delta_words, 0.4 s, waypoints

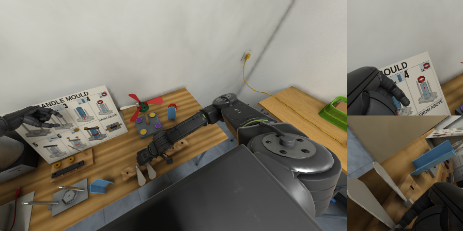R -137 611 161, -10 98 17, -87 0 -50, 0, tips 13 33 105, 14 46 106, 5 37 56, -8 33 50, -18 33 46. L -437 362 243, 54 82 21, 26 7 -96, 16, tips 13 -19 105, 13 -60 106, 5 -36 62, -9 -33 56, -18 -33 50. Base. Head -27 54. Camera 654, 0 81 59, 100 0 0

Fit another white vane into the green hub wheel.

R up 30 away 1 tipaway 0t501508497i501493498m500500498r500501499l500501499 L close 1t501500500i500501500m500500500r500500500l500500500 B500500500
